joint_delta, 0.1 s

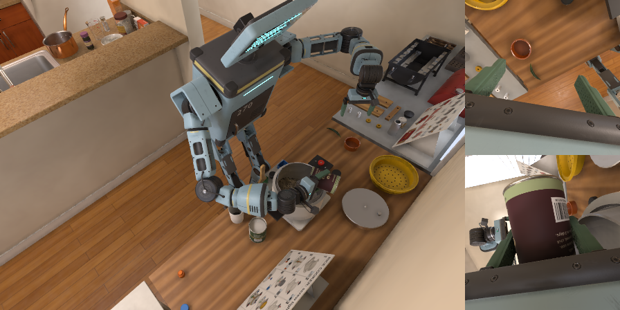R joints 58 29 -47 85 118 -48 15, 535 -23 237, 13 98 -17, 3 -17 -98, 74. L joints 111 62 -86 111 94 -95 5, 441 319 311, 0 0 -100, -71 -71 0, 107. Torso joints 474. Base. Camera 782 -664 1209, -49 37 -79, 67 74 -7

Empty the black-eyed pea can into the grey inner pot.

R599529424483446448667495 L500500500501500500501500 B500500500
